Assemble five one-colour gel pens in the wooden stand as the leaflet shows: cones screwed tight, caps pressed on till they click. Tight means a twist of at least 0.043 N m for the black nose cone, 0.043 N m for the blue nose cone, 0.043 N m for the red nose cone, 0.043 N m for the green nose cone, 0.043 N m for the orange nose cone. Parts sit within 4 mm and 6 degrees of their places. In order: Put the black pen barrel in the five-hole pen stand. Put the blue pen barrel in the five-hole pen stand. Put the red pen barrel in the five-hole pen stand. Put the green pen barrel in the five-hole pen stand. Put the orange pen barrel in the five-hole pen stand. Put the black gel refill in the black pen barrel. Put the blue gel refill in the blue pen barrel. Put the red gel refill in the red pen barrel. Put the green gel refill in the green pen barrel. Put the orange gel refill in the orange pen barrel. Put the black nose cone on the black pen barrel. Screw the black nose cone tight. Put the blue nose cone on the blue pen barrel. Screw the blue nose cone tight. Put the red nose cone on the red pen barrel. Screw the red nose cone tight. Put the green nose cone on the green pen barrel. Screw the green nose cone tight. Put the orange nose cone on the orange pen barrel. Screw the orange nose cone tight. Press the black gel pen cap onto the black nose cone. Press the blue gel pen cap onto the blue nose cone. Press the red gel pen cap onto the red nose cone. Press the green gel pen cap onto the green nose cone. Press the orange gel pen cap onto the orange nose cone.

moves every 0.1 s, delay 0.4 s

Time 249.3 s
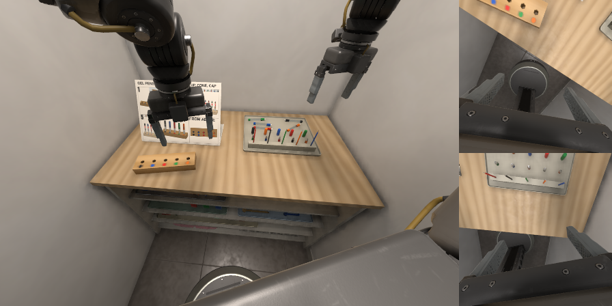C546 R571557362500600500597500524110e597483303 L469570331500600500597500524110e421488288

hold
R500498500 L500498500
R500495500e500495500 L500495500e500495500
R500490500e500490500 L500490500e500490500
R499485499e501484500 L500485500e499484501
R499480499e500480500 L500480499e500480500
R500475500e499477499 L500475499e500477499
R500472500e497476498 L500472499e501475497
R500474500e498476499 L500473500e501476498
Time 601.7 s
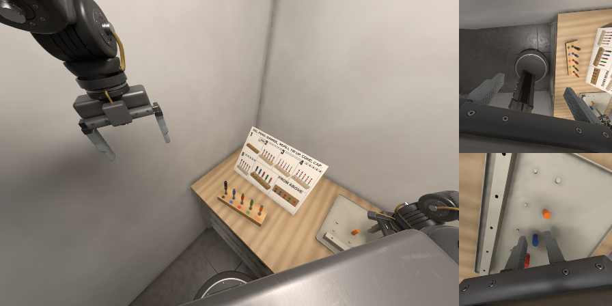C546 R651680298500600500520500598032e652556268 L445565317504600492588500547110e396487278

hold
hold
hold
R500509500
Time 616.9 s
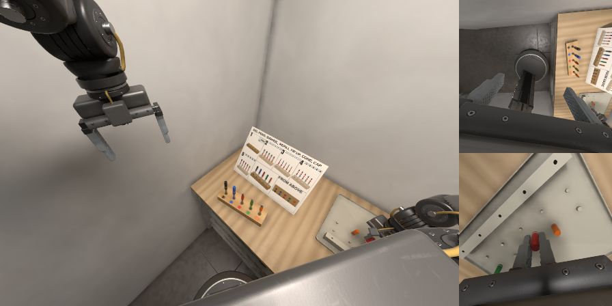C546 R637679299500600500468500595014e652554273 L445565317504600492588500547110e396487278

R447493523
R447492522
R446491521
R446491521e476519543
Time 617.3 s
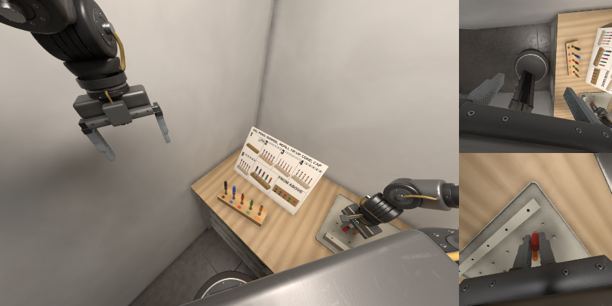C546 R618676308500600500468500595014e650559279 L445565317504600492588500547110e396487278

R447491521
R446490521
R445490520e461511549
R445489519
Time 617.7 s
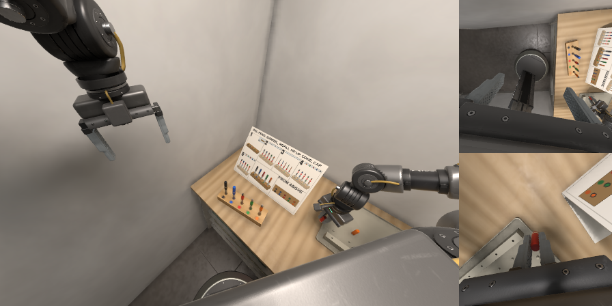C546 R593672318500600500468500595014e641570298 L445565317504600492588500547110e396487278

R445488519e454502547
R446488518e450495545
R446488518e446486544
R446487517e444482540
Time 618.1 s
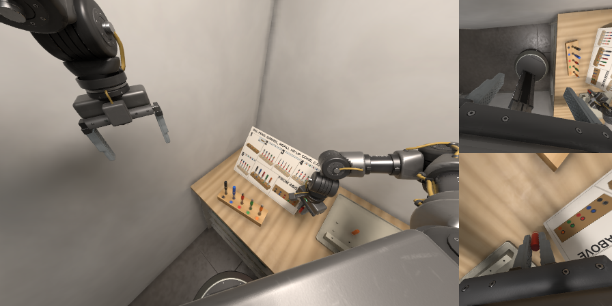C546 R571668327500600500468500595014e626574317 L445565317504600492588500547110e396487278

R445487516e441478536
R445486514e443481529
R445486514e446487522
R444487513e442483519
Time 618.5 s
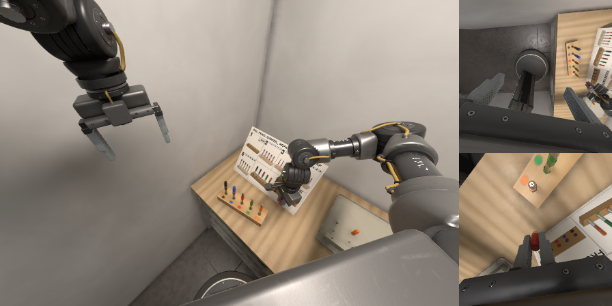C546 R549663334500600500468500595014e605570335 L445565317504600492588500547110e396487278

R447490512e445485514
R457496510e456492509
R469502506
R485505502
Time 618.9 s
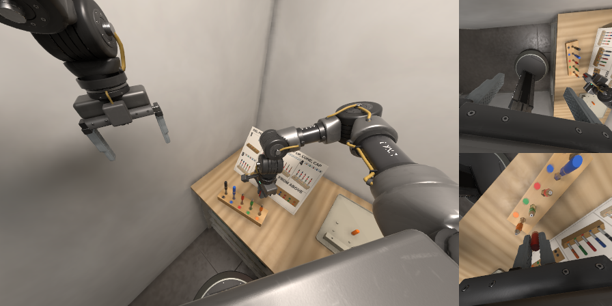C546 R527658340500600500468500595014e581563345 L445565317504600492588500547110e396487278

R495501501
hold
hold
hold
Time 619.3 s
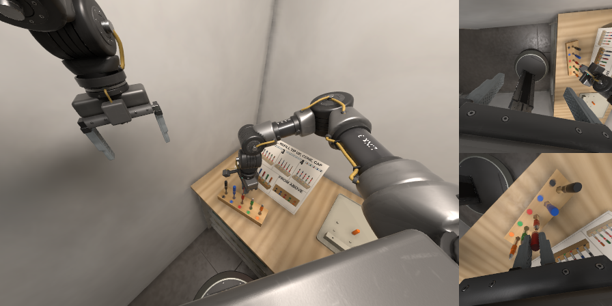C546 R514657343500600500468500595014e568561347 L445564317504600492588500547110e397486278

R499507500
R500514500
R501519500
R501519500
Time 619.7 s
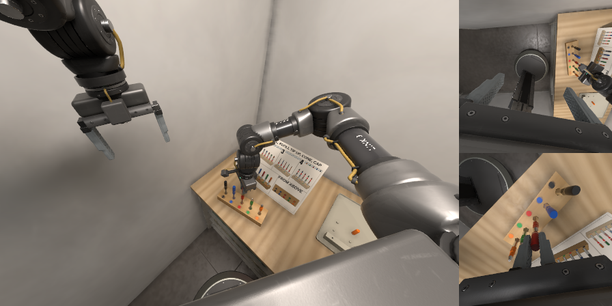C546 R513657343500600500468500595014e567561347 L445564317504600492588500547110e396486278

R500515500
R500509500
R499506500
R500506499
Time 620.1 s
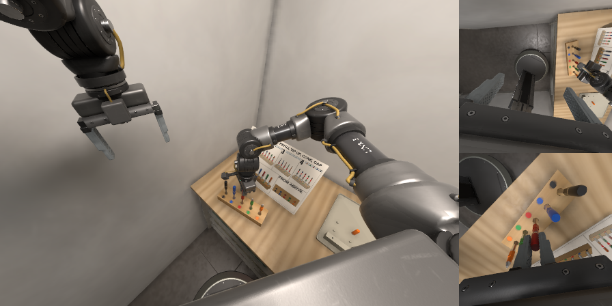C546 R513664343500600500468500595014e567566347 L445564317504600492588500547110e396486278

R500507499
R501506500
R501507500
hold
